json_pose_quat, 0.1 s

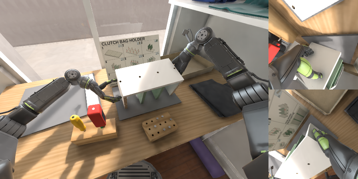R 565 -167 186, -21 88 -42, 26 -36 -89, 31, tips 58 103 74, 28 144 96, 5 154 100, -17 146 96, -39 122 85. L 484 96 114, 35 -94 -4, 69 23 69, 83, tips 18 3 124, 21 -94 125, 4 -96 125, -12 -95 121, -28 -96 107. Base. Head 0 47. Camera 105 0 523, 68 0 -74, 0 -100 0
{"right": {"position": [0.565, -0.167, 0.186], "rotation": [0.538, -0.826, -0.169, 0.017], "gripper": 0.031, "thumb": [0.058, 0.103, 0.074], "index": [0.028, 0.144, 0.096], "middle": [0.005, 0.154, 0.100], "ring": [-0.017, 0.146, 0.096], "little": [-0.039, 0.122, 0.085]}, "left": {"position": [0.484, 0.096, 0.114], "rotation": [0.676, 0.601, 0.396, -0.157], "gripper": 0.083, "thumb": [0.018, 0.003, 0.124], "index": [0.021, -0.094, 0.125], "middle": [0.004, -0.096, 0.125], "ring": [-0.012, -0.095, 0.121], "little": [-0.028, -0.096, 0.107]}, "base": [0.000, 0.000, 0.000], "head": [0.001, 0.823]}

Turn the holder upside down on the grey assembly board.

{"right": {"position": [0.568, -0.149, 0.185], "rotation": [0.559, -0.814, -0.146, 0.067], "gripper": 0.016, "thumb": [0.056, 0.104, 0.074], "index": [0.028, 0.135, 0.105], "middle": [0.006, 0.142, 0.113], "ring": [-0.016, 0.133, 0.109], "little": [-0.039, 0.119, 0.088]}, "left": {"position": [0.488, 0.084, 0.112], "rotation": [0.672, 0.573, 0.430, -0.189], "gripper": 0.068, "thumb": [0.016, -0.001, 0.124], "index": [0.020, -0.094, 0.125], "middle": [0.002, -0.084, 0.126]}, "head": [-0.001, 0.822]}
